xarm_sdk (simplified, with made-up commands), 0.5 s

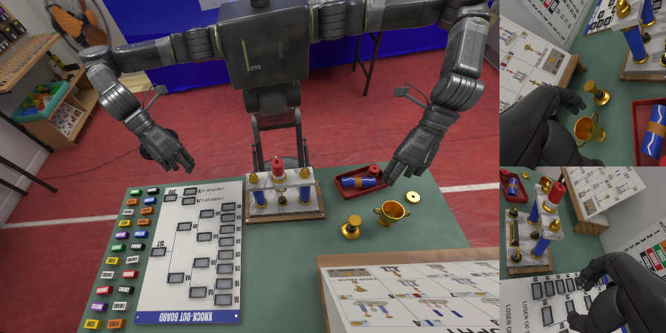R 421 -269 1133, 0 1 -100, 64 77 1, 38, tips 15 20 124, 23 73 125, 6 73 125, -10 40 66, -21 39 59. L 457 326 1044, 0 -1 -100, -71 71 -1, 76, tips 15 -1 124, 24 -92 125, 7 -93 125, -10 -40 66, -22 -39 59. Base. Camera 831 22 1641, -59 -15 -80, 0 98 -18
right.set_servo_cartesian([421.4, -268.7, 1133.0, 179.6, 0.0, 139.9])
right.set_gripper_position(335)
right.move_thumb(14.9, 20.3, 123.9)
right.move_index(23.4, 73.2, 125.0)
right.move_middle(6.5, 73.2, 125.0)
right.move_ring(-9.9, 40.1, 65.7)
right.move_little(-21.0, 39.2, 59.4)
left.set_servo_cartesian([456.6, 325.6, 1044.1, -179.6, -0.2, -135.0])
left.set_gripper_position(677)
left.move_thumb(14.9, -1.0, 124.2)
left.move_index(23.6, -92.2, 125.3)
left.move_middle(6.7, -92.6, 125.3)
left.move_ring(-10.2, -40.3, 65.7)
left.move_little(-21.6, -38.8, 59.5)
base.move(0.0, 0.0, 0.0)

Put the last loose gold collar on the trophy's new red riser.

right.set_servo_cartesian([421.3, -268.4, 1132.7, 179.7, 0.0, 139.9])
right.set_gripper_position(333)
right.move_thumb(14.8, 20.4, 123.9)
right.move_index(23.4, 73.3, 125.0)
right.move_middle(6.0, 72.7, 124.9)
right.move_ring(-10.0, 40.0, 65.5)
right.move_little(-21.4, 39.2, 58.8)
left.set_servo_cartesian([458.0, 414.1, 975.2, -179.8, -0.1, -135.0])
left.move_thumb(15.0, -1.0, 124.3)
left.move_index(23.6, -92.6, 125.2)
left.move_middle(6.6, -92.8, 125.3)
left.move_ring(-10.3, -40.3, 65.7)
left.move_little(-20.8, -38.9, 58.9)
